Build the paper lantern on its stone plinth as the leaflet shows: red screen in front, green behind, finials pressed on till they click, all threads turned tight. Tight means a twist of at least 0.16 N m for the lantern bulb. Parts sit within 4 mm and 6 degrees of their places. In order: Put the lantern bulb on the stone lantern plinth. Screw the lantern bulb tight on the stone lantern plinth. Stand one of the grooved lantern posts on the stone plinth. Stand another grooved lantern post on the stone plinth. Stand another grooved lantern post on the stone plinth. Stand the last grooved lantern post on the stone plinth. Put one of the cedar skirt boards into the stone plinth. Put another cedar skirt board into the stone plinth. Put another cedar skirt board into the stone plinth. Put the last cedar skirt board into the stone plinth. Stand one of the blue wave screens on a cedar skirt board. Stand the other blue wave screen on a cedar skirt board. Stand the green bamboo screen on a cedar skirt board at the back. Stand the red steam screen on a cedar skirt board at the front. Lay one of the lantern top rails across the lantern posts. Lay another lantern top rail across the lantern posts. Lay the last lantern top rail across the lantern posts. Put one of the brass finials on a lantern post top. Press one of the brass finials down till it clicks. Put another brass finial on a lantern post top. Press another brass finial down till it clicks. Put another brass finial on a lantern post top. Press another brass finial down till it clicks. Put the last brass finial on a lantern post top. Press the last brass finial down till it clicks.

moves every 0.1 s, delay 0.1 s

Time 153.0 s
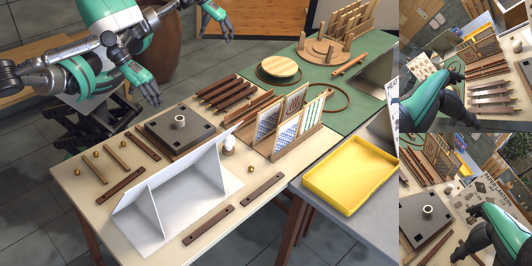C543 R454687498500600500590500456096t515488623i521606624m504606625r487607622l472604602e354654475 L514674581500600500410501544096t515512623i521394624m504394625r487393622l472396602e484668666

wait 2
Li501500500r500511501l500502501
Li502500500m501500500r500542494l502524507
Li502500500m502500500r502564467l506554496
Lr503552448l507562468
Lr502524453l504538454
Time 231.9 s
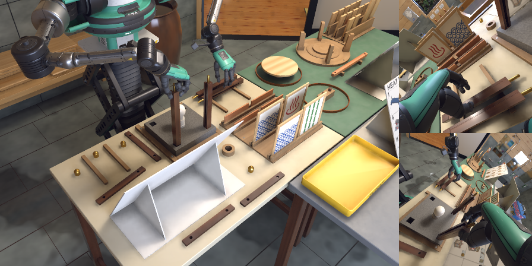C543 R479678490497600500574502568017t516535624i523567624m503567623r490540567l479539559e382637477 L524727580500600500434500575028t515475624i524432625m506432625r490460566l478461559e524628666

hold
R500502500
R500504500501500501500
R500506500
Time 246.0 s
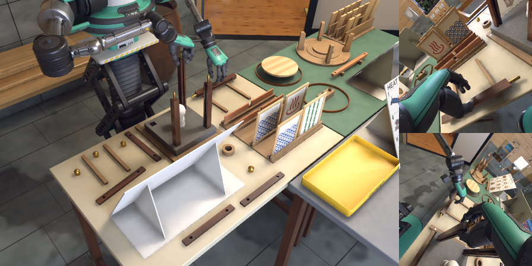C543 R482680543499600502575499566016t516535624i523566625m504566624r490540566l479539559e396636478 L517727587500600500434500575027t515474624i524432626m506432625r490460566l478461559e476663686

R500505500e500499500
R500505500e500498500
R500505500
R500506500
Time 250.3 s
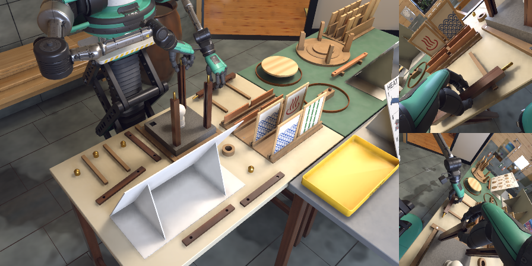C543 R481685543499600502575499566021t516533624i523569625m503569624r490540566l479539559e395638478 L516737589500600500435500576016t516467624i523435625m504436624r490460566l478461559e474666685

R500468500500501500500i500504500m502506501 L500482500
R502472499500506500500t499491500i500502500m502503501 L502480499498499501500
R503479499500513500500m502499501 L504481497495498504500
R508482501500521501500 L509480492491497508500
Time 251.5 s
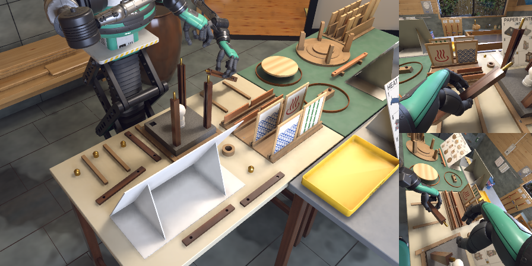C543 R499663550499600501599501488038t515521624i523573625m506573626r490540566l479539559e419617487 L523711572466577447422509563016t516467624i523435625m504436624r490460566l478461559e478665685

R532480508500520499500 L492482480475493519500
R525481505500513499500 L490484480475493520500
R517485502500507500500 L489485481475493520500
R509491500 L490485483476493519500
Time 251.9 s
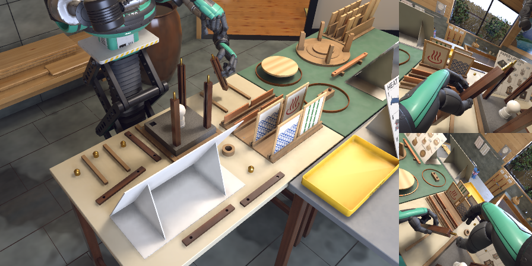C543 R512656554499600501592501460038t515521624i523573625m506573626r490540566l479539559e432612499 L520702562455542421415506552016t516467624i523435625m504436624r490460566l478461559e472673681

L492486485478494516500
L495488488484496512500
L497490492490498508500
L499494496495499504500
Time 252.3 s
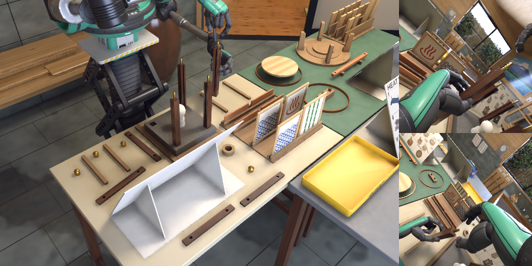C543 R515653554499600501591501458038t515521624i523573625m506573626r490540566l479539559e434611501 L516695555457505410410501543016t516467624i523435625m504436624r490460566l478461559e457685669

hold
hold
hold
R502506498501501501500
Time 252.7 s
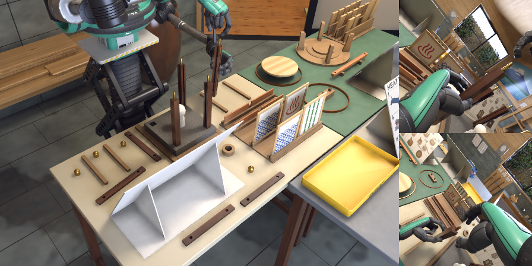C543 R515653554499600501591501458038t515521624i523573625m506573626r490540566l479539559e434611501 L516693554458499409409499542016t516467624i523435625m504436624r490460566l478461559e455686667

R505512497502501503500
R506519496503500504500
R506524496503500504500
R503526498
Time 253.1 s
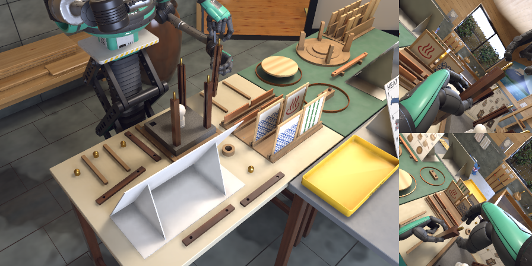C543 R517659552495600504590506458038t515521624i523573625m506573626r490540566l479539559e435614501 L516693554458499409409499542016t516467624i523435625m504436624r490460566l478461559e455686667

R500525500e501508499
R498522501
R498517500
R499510501
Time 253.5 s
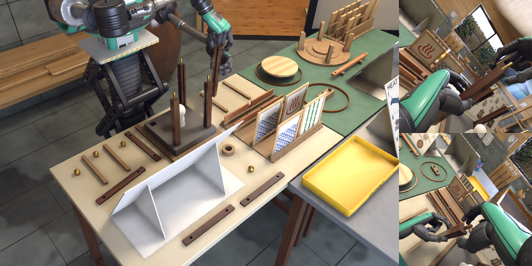C543 R517669552493600505590508458038t515521624i523573625m506573626r490540566l479539559e436618500 L516693554458500409409499542016t516467624i523435625m504436624r490460566l478461559e455686667

hold
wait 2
Rt500508501i499497501m498496501
Rt501513499i499493499m498493498
Rt501515498i500493499m498493498
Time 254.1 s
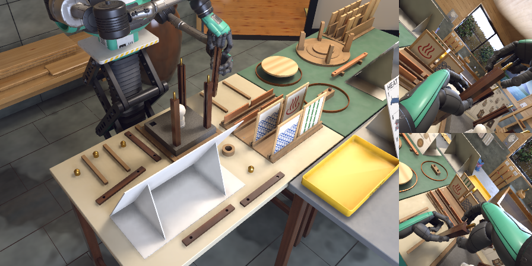C543 R517671553493600505590508458036t515522624i523573626m506572626r490540566l479539559e436619500 L516693554458499409409499542016t516467624i523435625m504436624r490460566l478461559e455686667

Rt502516496i500492498m499493497
Rt502515496i500493498m500493497
Rt501514496i499493498m500493497
Rt501514496
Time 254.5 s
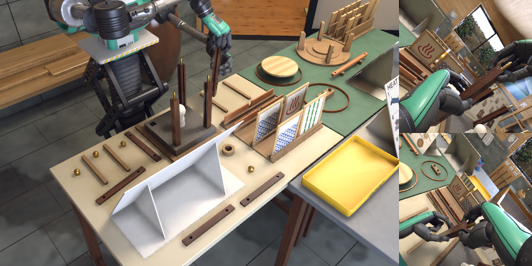C543 R517671553493600505590508458018t516534624i523566624m504566624r490540566l479539559e436619500 L516693554458499409409499542016t516467624i523435625m504436624r490460566l478461559e455686667

Rt500515495m500493497
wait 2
Lt500492498i500504499m500503499
Lt499500500i500501500m500501500
Lt500501500i500499500m500499500
L501499502t500502500i500498500m500498500
L504499509t500502500i500498500m500498500
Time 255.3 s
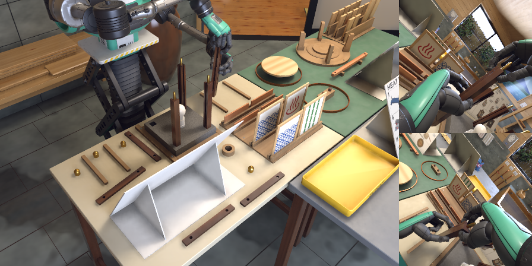C543 R517671553493600505590508458017t516534624i522566624m503566624r490540566l479539559e436619500 L516693554458499409409499542019t516469624i523434625m504435625r490460566l478461559e455686667

R498499499 L508500518i500498500m500498500
R493497495500499500500 L512500526
R486492489500497500500 L514499529t500503500
R477485481500492499500 L512493519502502497500t500504500i500501500m501500500
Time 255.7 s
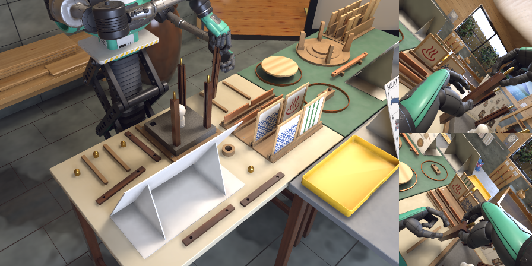C543 R515671552493600505590508458017t516534624i522567624m503566623r490540566l479539559e435619499 L519693561458500409409499542023t516470624i523432625m504433625r490460566l478461559e454685669

R470479475500487499500 L510487506504504494500t499504500m502499500
R466475472500483499500e455495469 L512477493507507489500i501500500m502499501
R466471471500480499500e450495471 L516468487510509485500
R467470471500478499500e449499475 L519463484512512482500
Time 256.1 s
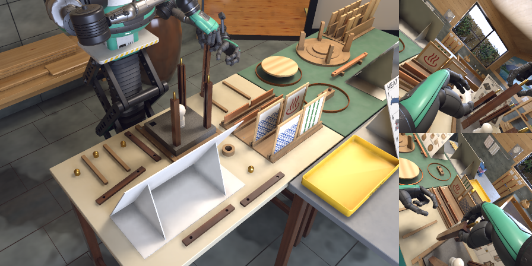C543 R504663542495600503596506474017t516534624i522567624m503566623r490540566l479539559e420618488 L524689565453509412412504547027t515474624i523432625m505432625r490460566l478461559e461682673

R467471472501477499500e451502480 L521463483513513480500e572473508
R465476474501476500500 L521466483513514478500e571469501
R463479475500475499500 L519468483514514477500
R459486476500475499500 L516473483514513478500
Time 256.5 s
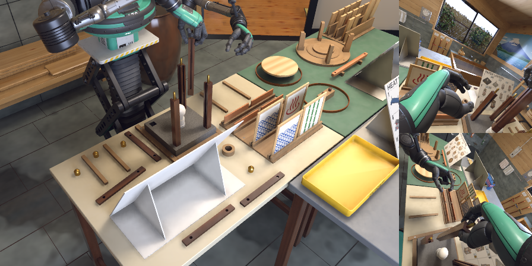C543 R490651530496600502600504506017t516534624i522567624m503566623r490540566l479539559e399618479 L532675559445539426426517565028t515474624i524432625m506432626r490460566l478461559e490672676

R456493478501476499500 L513476484512512481500
R454504482501476500500 L509482486509508486500
R454515486501477500500 L506488488506505491500
R456529491500480500500 L503494493
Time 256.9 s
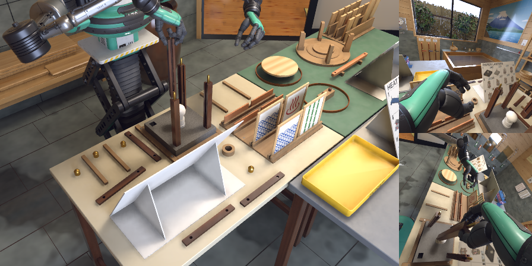C543 R470649520498600501590501544017t516534624i522567624m503566623r490540566l479539559e374627477 L539665552449567446445522580028t515474624i524432625m506432626r490460566l478461559e513655671

R461540494500483500500
R471546498501487500500e463515509
R481547499501491500500e474512508
R490539500500494500500e488510506
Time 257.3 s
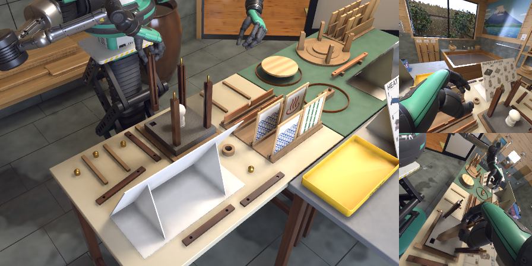C543 R456664518499600501579500562017t516534624i522567624m503566623r490540566l479539559e360632479 L539664551449569448446522581028t515474624i524432625m506432626r490460566l478461559e514654671

R496528500
R499514500
R500505500
L500499500
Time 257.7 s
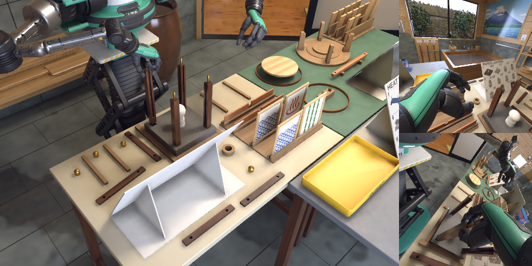C543 R453676518499600501575500566017t516534624i522567624m503566623r490540566l479539559e356636481 L539665551449568447446522581028t515474624i524432625m506432626r490460566l478461559e514653671

hold
hold
hold
R500501500
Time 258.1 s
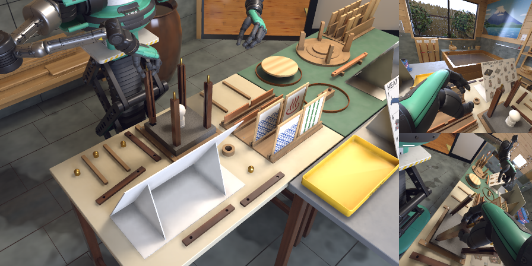C543 R454676518499600501576500566017t516534624i522567624m503566623r490540566l479539559e357636481 L539665551449568447446522581028t515474624i524432625m506432626r490460566l478461559e514653671

R500503500500499501500
R500504501500498501500
R501504501500498501500
R501505500500498500500
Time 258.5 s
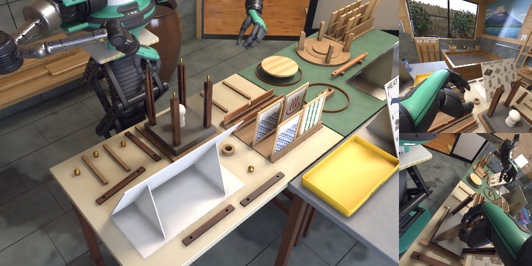C543 R453678518498600501575501567017t516534624i522567624m503566623r490540566l479539559e357636481 L539665551449568447446522581028t515474624i524432625m506432626r490460566l478461559e514653671

R500505500
R499505500
R499505500
R500505500
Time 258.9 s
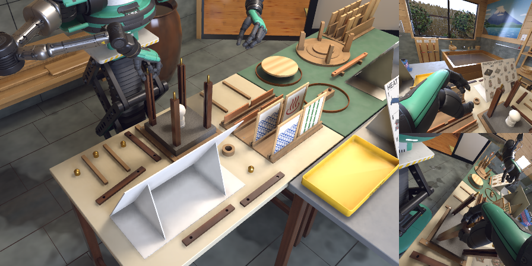C543 R454680518498600501573501568017t516534624i522567624m503566623r490540566l479539559e358637481 L539665551449568447446522581028t515474624i524432625m506432626r490460566l478461559e514653671

R500505500
R500505500
R500505500
R500505500
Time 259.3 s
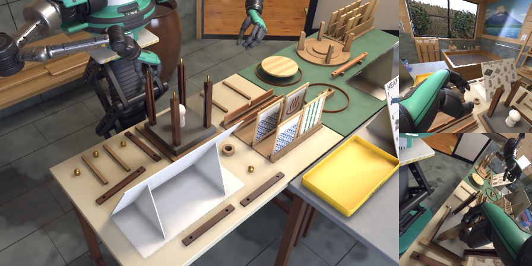C543 R454682518498600501573501568017t516534624i522567624m503566623r490540566l479539559e357638481 L539665551449568447446522581028t515474624i524432625m506432626r490460566l478461559e514653671

R500505500
R500505500
R500505500
R500505500
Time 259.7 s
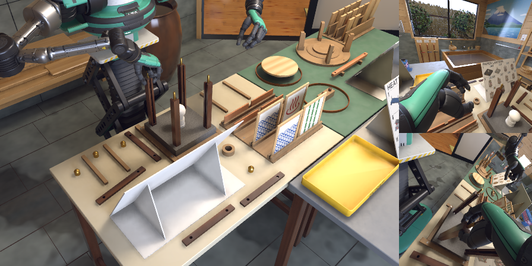C543 R454684518498600501573501568017t516534624i522567624m503566623r490540566l479539559e357639481 L539665551449568447446522581028t515474624i524432625m506432626r490460566l478461559e514653671

R500505500
R499505500
R499505500
hold
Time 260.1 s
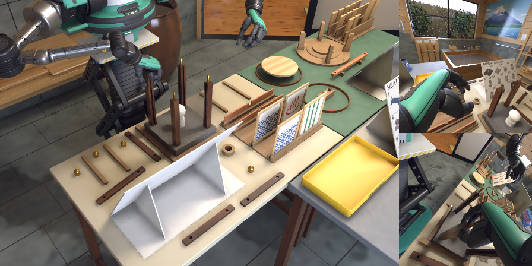C543 R454687518498600501573501568017t516534624i522567624m503566623r490540566l479539559e357639481 L539665551449568447446522581028t515474624i524432625m506432626r490460566l478461559e514653671

R500499500
hold
hold
hold
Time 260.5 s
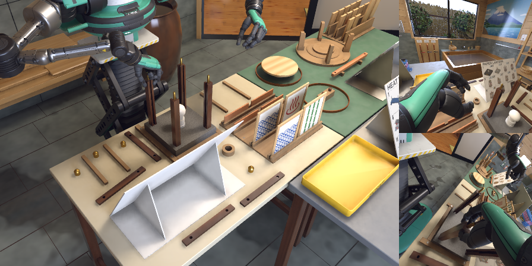C543 R454686518498600501573501568017t516534624i522567624m503566623r490540566l479539559e357639481 L539665551449568447446522581028t515474624i524432625m506432626r490460566l478461559e514653671

hold
hold
Rt500508498i500496499m500496499 L496507497t500498500i500501500m500501500
Rt500501500i500499500m500499500 L492517493t500493499i499503500m500504499r500500499l501500499
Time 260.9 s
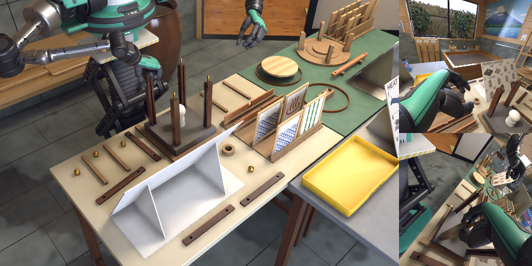C543 R454686518498600501573501568017t516534624i522567624m503566623r490540566l479539559e357639481 L539665551449568447446523581028t515474624i524432625m506432626r490460566l478461559e514653671

Rt500499500i500501500m500501500 L486527488499503499500t500498500i500501500m500502500r500500499l501500500
R500499500t500499500i500502500m500502500 L483534484498507498500t501492498i499504499m500504498r500500498l501500499
R500491500t500499500i500503500m500502500 L483537482497513496500t500502501i501500500m501499500r500500501l500500501
R500481500t500498500i500503500m500503500 L484535481495520493500i500499500r500500501
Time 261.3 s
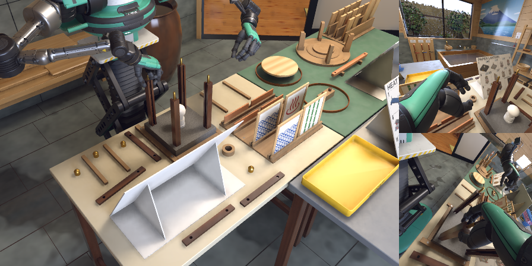C543 R454686518498600501573501568021t516532624i523568625m503568624r490540566l479539559e357639481 L533677546447568450453525584018t516468623i523435625m506435624r490460565l479461559e515655669

R500471500t500490500i500506501m501506501 L485531481493525492500i500499500
R500465498500501500500t500490500m502506501 L485527481492528491500t500502500
R499464491500503500500t500491500i501502500m502503501 L487524482492529490500
R497468480500506500500i501499500m502500501 L489520483491529490500
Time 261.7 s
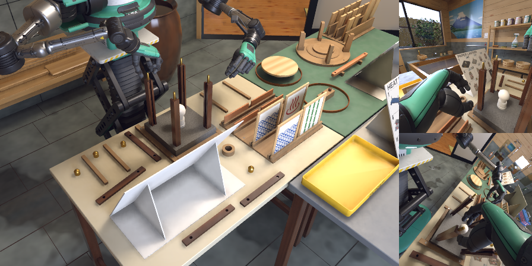C543 R454673518498600501574501567036t515523624i523574625m505574625r490540566l479539559e358636481 L526690538439571464490537592024t515472624i523434625m507434625r490460566l479461560e517670654

R495473465501509500500i501499500 L491518484491530490500
R492478453501512500500 L492516485492530490500
R489487445500514501500 L493514486492531489500
R487495442499514501500 L495513487491531489500
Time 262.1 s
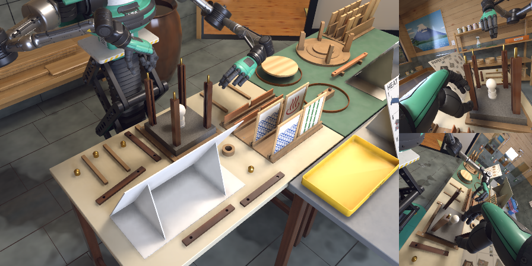C543 R451663502499600501583500556038t515521624i524573625m506573625r490540566l479539559e353633482 L523698532438577482535547581024t515472624i523434625m507434625r490460566l479461560e519677632

R485501442499514500500 L496512489491531489500
R483505444499514500500 L497510491492532489500
R481506449500512500500 L499509492492532489500
R481505454500510500500 L500508493491532489500
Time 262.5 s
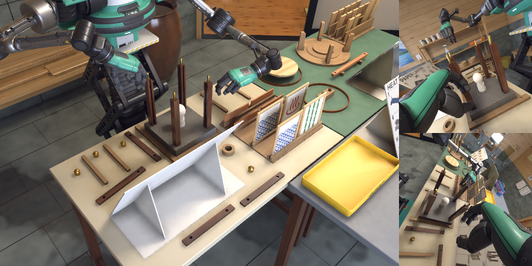C543 R445664478498600501593501538038t515521624i524573625m506573625r490540566l479539559e346632486 L521703528447585499574546549024t515472624i523434625m507434625r490460566l479461560e522673610

R484503465499507500500 L501508495491532489500
R489502477499504500500 L503507497491532489500e499472462
R494501489e498496501 L505506500491532489500e501468469
L508506503491532489500e502468476
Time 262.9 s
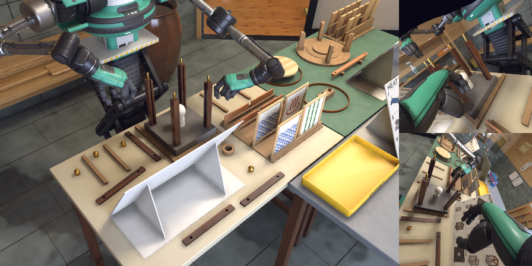C543 R439665464499600501596501529038t515521624i524573625m506573625r490540566l479539559e343631487 L523707527463593509593537504024t515472624i523434625m507434625r490460566l479461560e521663591

R501498500 L510505505491532489500e502472483
L512506508491531489500e504479492
L514506512492531489500e507486502
L517508516492530490500e510490510
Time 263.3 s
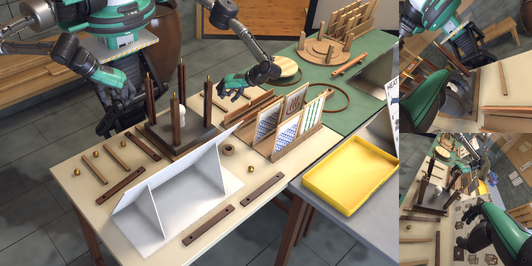C543 R439665464499600501596501529038t515521624i524573625m506573625r490540566l479539559e343630487 L528709529483598509588519457024t515472624i523434625m507434625r490460566l479461560e522652583

L520509519493527491500e512494516
L522511522494522493500e513496520
L522516522496514495500
L521519521498507498500
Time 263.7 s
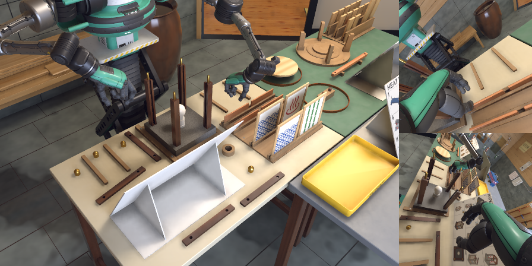C543 R439665464499600501596501529038t515521624i524573625m506573625r490540566l479539559e343630487 L537714537498600503569504427024t515472624i523434625m507434625r490460566l479461560e527649589

L514521514
L506520507
R499500500 L501512502
hold
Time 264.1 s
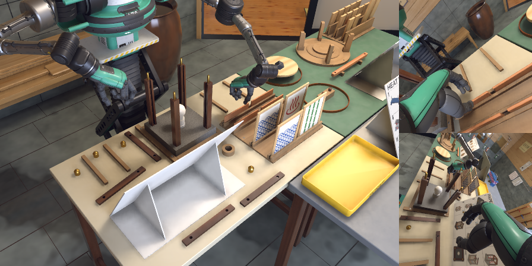C543 R439665464498600501596501529038t515521624i524573625m506573625r490540566l479539559e343630487 L542722542498600502566503425024t515472624i523434625m507434625r490460566l479461560e528651593

hold
hold
L500506500500499499500
L500512499499499499500
L500517499
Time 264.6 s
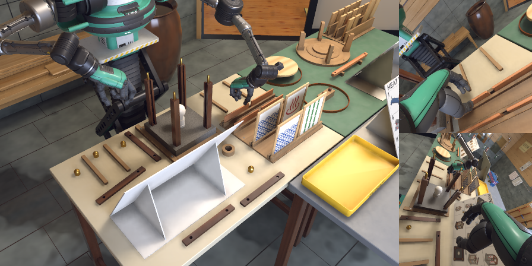C543 R439665464499600501596501529038t515521624i524573625m506573625r490540566l479539559e343630488 L542723542499600502566502425024t515472624i523434625m507434625r490460566l479461560e527652592

L501518499499499500500
L500518500
L499515501
L500508501
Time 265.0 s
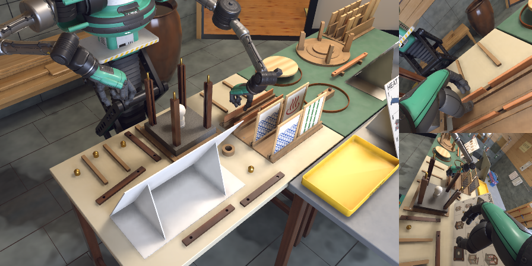C543 R439665464498600501596501529038t515521624i524573625m506573625r490540566l479539559e343630488 L542732542499600501567501426024t515472624i523434625m507434625r490460566l479461560e524656590

hold
hold
Lt500497500i500501500m500502500
Lt500495500i500503500m500504500
Lm500505500
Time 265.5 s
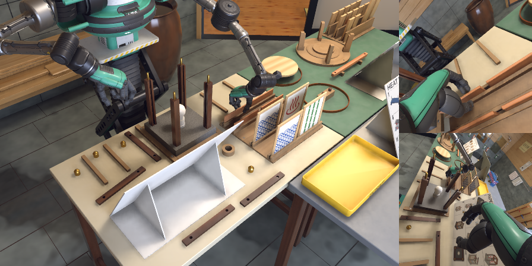C543 R439665464498600501596501529038t515521624i524573625m506573625r490540566l479539559e343630488 L543733542499600501567501426022t515471624i523435625m507434625r490460566l479461560e524656590

Lt500496500i500503500m500505500
Lt500496500i500503500m500505500
Lt500496500i500503500m500505500
L500500500t500496500i500503500m500505500
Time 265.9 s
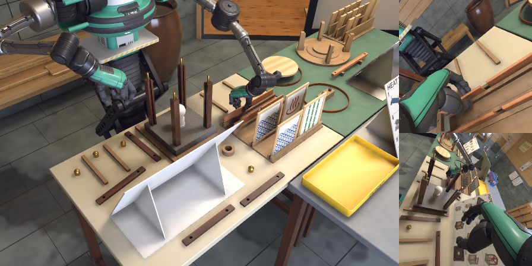C543 R439665464498600501596501529038t515521624i524573625m506573625r490540566l479539559e343630488 L543733542499600501567501426011t515466624i523438625m507441625r490460566l479461560e524656590

Lt500496500i500504500m500505500
Lt500496500m500505500
Lt500501500i500504500m499500500
Li500504501
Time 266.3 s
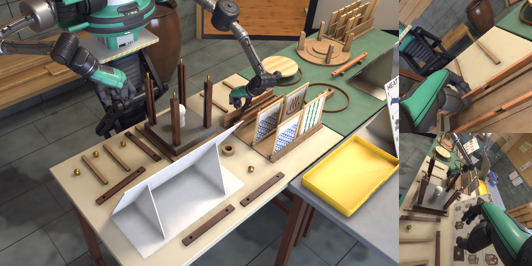C543 R439665464498600501596501529038t515521624i524573625m506573625r490540566l479539559e343630488 L543733542499600501567501426004t515463625i523442625m507445626r490460566l479461560e524656589

Li500504500
Li500505500
Lt500495499i500502499m500503499
Lt501488497i499504498m500505498r500500497l500500498
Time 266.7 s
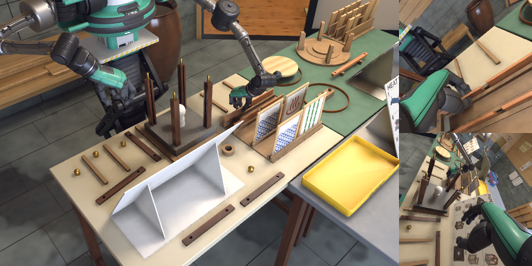C543 R439665464498600501596501529038t515521624i524573625m506573625r490540566l479539559e343630488 L543733542499600501567501426005t515465624i524446626m506444625r490460566l479461560e524656589

Lt501482494i498507496m500508496
Li498508496r500500497l501500497
Li498509496m499508496r500500497
Li498509497r500500497l501499498
Lr500500497l501500498
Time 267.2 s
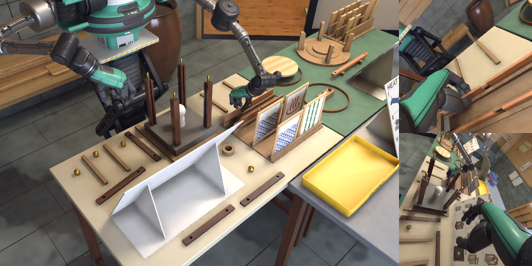C543 R439665464498600501596501529038t515521624i524573625m506573625r490540566l479539559e343630488 L543733542499600501567501426001t515461624i524446625m506446625r490460562l479461556e524656589

Lt502484494r500500497l500500498
L500498500
L500490500r500499497l500500498
L500482500500499500500
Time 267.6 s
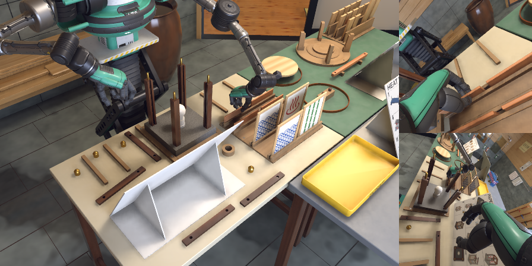C543 R439665464498600501596501529038t515521624i524573625m506573625r490540566l479539559e343630488 L543733542499600501567501426001t515462624i524446625m505446625r490460559l479460554e524656590

L499481502500496500500l500499498
L496486505500491500500
L491492511501482500500r499499499e512497526
L487496517501474500500e514499537
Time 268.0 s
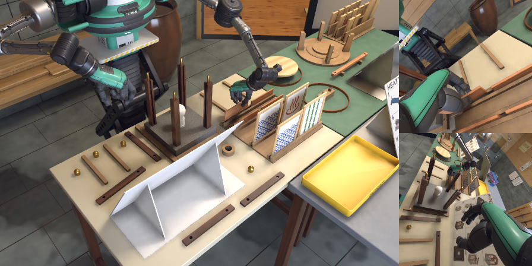C543 R439665464499600501596501529038t515521624i524573625m506573625r490540566l479539559e343630488 L542726543500600501572501430001t515462624i524446625m505446625r490459557l478459552e528654594

L484496520500469500500r500499499l500499499e514501547
L482493521500467500500e512500552
L480488520500466500500e509496553
L479482517500466501500r500498499
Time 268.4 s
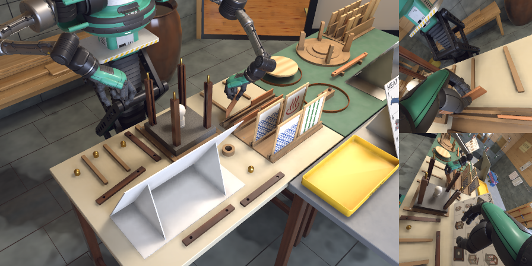C543 R439665464498600501596501529038t515521624i524573625m506573625r490540566l479539559e343631488 L534724551500600501596500471001t515462624i524446625m505446625r490458556l478458551e534653618

L479475512500467501500
L478471508500469500500
L477465504500470500500
L476461500500472500500
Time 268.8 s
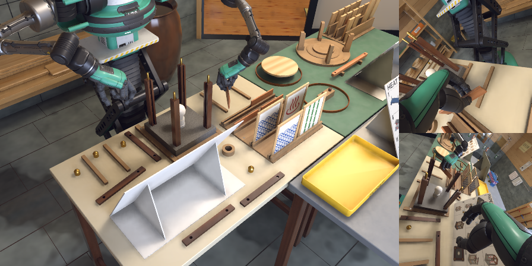C543 R439665464499600501596501529038t515521624i524573625m506573625r490540566l479539559e343630488 L526715556500600501599500512001t515462624i524446625m505446625r490457556l478458551e535649633

L474457495499475500500
L473453491499477500500
L472451486500479501500
L472449483500482501500e503485500
